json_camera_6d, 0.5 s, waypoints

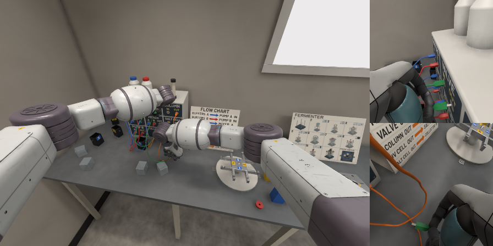R -97 221 880, -41 62 66, 89 42 15, 0, tips 24 49 133, 28 65 136, 9 56 79. L -208 -45 893, 3 52 86, 100 2 -4, 0, tips 22 -48 133, 28 -63 136, 9 -56 78. Base. Camera 1536, 0 -82 -58
{"right": {"position": [-0.097, 0.221, 0.880], "rotation": [0.187, -0.656, 0.731, 0.893, 0.424, 0.152], "gripper": 0.000, "thumb": [0.024, 0.049, 0.133], "index": [0.028, 0.065, 0.136], "middle": [0.009, 0.056, 0.079]}, "left": {"position": [-0.208, -0.045, 0.893], "rotation": [0.039, -0.857, 0.514, 0.999, 0.020, -0.042], "gripper": 0.000, "thumb": [0.022, -0.048, 0.133], "index": [0.028, -0.063, 0.136], "middle": [0.009, -0.056, 0.078]}, "base": [0.000, 0.000, 0.000]}

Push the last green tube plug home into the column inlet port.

{"right": {"position": [-0.097, 0.221, 0.881], "rotation": [0.187, -0.655, 0.732, 0.893, 0.425, 0.152], "gripper": 0.000, "thumb": [0.026, 0.061, 0.126], "index": [0.031, 0.054, 0.129], "middle": [0.009, 0.056, 0.079]}, "left": {"position": [-0.201, -0.052, 0.888], "rotation": [0.040, -0.857, 0.514, 0.999, 0.021, -0.043], "gripper": 0.001, "thumb": [0.026, -0.060, 0.127], "index": [0.031, -0.050, 0.127], "middle": [0.009, -0.054, 0.083]}, "base": [0.000, 0.000, 0.000]}
